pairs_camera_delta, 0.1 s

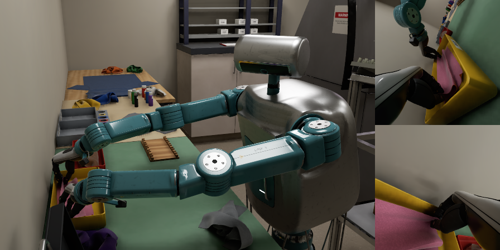R -423 188 1252, -18 89 41, -95 -26 15, 0, tips 13 39 124, 22 51 126, 4 53 125. L -343 256 1038, -48 82 29, 47 53 -71, 0, tips 15 -41 123, 21 -56 125, 4 -55 125. Base. Camera 589, 0 -95 -31

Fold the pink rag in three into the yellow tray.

R: position x=+2 y=+0 z=-1 rotation rx=+0.0 ry=-0.1 rz=-0.1 grip=+9 thumb thumb_x=+3 thumb_y=-4 thumb_z=+0 index index_x=-1 index_y=+9 index_z=+0 middle middle_x=+0 middle_y=+6 middle_z=+0 | L: position x=+0 y=+0 z=-1 grip=+15 thumb thumb_x=+0 thumb_y=+10 thumb_z=+2 index index_x=+0 index_y=-5 index_z=+0 middle middle_x=+0 middle_y=-6 middle_z=+1 | base forward=+0 left=+0 turn_left=+0.0
